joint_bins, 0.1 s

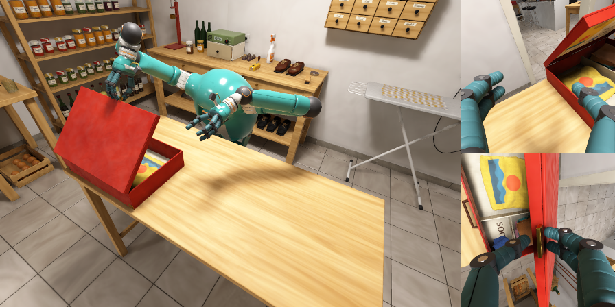R joints 148 55 -70 78 90 -103 55, 602 -113 334, 49 -2 -87, 87 0 49, 20, tips 0 -20 145, 12 16 146, -12 19 146. L joints 113 106 -55 130 -109 44 -54, 564 223 279, 86 -36 -35, -46 -86 -24, 96, tips 0 57 145, 12 -56 147, -12 -56 147. Torso joints 330. Base. Camera 1081 647 714, -69 -36 -63, -50 86 5

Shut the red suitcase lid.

127 131 129 137 128 128 134 46 128 128 128 128 128 128 128 128 128 129 129 129 128 131 129 126 193 128 128 128 128 128 128 128 128 128 128 128 128 128
